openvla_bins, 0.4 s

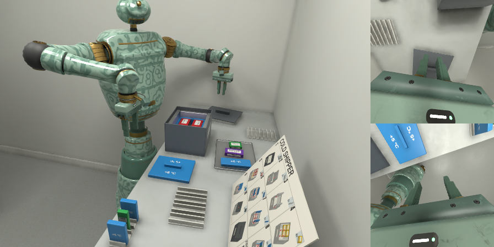R -212 24 873, -2 90 43, -32 40 -86, 56. L 214 -186 1329, -3 90 44, -87 -24 43, 21. Base. Camera 1498, 2 -90 -44

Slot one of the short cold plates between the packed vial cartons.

128 128 128 128 128 128 130 128 128 128 128 128 128 48 120 63 161
